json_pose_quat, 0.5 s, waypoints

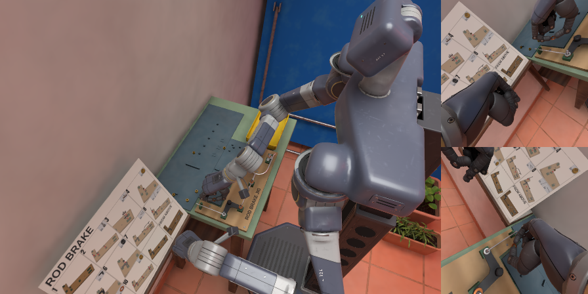R 383 134 50, 2 1 -100, 87 49 2, 3, tips 18 33 106, 18 58 108, 6 44 63, -10 41 57, -22 42 51. L 362 338 66, -1 0 -100, -90 43 1, 0, tips 21 -44 80, 18 -47 124, 6 -44 74, -10 -40 66, -22 -39 60. Base. Camera 138 635 1005, 26 -59 -76, -92 -39 0
{"right": {"position": [0.383, 0.134, 0.050], "rotation": [0.004, 0.507, 0.862, 0.008], "gripper": 0.003, "thumb": [0.018, 0.033, 0.106], "index": [0.018, 0.058, 0.108], "middle": [0.006, 0.044, 0.063], "ring": [-0.010, 0.041, 0.057], "little": [-0.022, 0.042, 0.051]}, "left": {"position": [0.362, 0.338, 0.066], "rotation": [0.002, 0.533, -0.846, -0.002], "gripper": 0.000, "thumb": [0.021, -0.044, 0.080], "index": [0.018, -0.047, 0.124], "middle": [0.006, -0.044, 0.074], "ring": [-0.010, -0.040, 0.066], "little": [-0.022, -0.039, 0.060]}, "base": [0.000, 0.000, 0.000]}

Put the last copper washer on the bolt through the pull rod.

{"right": {"position": [0.342, 0.155, 0.044], "rotation": [0.004, 0.504, 0.863, 0.009], "gripper": 0.000, "thumb": [0.018, 0.037, 0.104], "index": [0.019, 0.054, 0.105], "middle": [0.006, 0.045, 0.062], "ring": [-0.010, 0.043, 0.056]}, "left": {"index": [0.018, -0.048, 0.125]}}
